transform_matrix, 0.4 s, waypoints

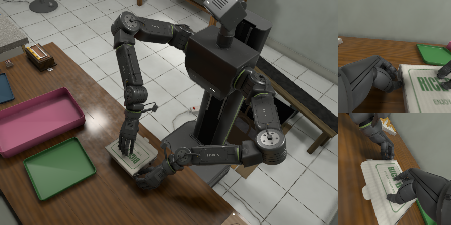R 550 9 69, -2 -1 -100, 82 58 -2, 53, tips 13 24 105, 18 83 106, 3 97 104, -11 96 101, -25 91 84. L 613 128 32, 23 -67 -71, -94 -33 0, 13, tips 13 -26 104, 18 -52 106, 3 -52 105, -11 -52 102, -23 -54 92. Base. Camera 927 499 994, -49 -42 -76, -72 69 9
right matrix: -0.579 0.815 -0.019 0.550 0.815 0.579 -0.012 0.009 0.001 -0.023 -1.000 0.069; gripper: 0.053; thumb: 0.013 0.024 0.105; index: 0.018 0.083 0.106; middle: 0.003 0.097 0.104; ring: -0.011 0.096 0.101; little: -0.025 0.091 0.084
left matrix: 0.238 -0.943 0.233 0.613 -0.667 -0.333 -0.667 0.128 0.707 0.003 -0.708 0.032; gripper: 0.013; thumb: 0.013 -0.026 0.104; index: 0.018 -0.052 0.106; middle: 0.003 -0.052 0.105; ring: -0.011 -0.052 0.102; little: -0.023 -0.054 0.092
base: 0.000 0.000 0.000

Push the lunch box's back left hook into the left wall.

right matrix: -0.580 0.814 -0.021 0.550 0.814 0.580 -0.013 0.009 0.001 -0.025 -1.000 0.068; gripper: 0.054; index: 0.020 0.086 0.105; ring: -0.011 0.095 0.101; little: -0.024 0.091 0.084
left matrix: 0.229 -0.947 0.226 0.615 -0.670 -0.321 -0.670 0.127 0.707 0.002 -0.708 0.033; thumb: 0.013 -0.027 0.105; index: 0.018 -0.053 0.106; middle: 0.003 -0.051 0.105
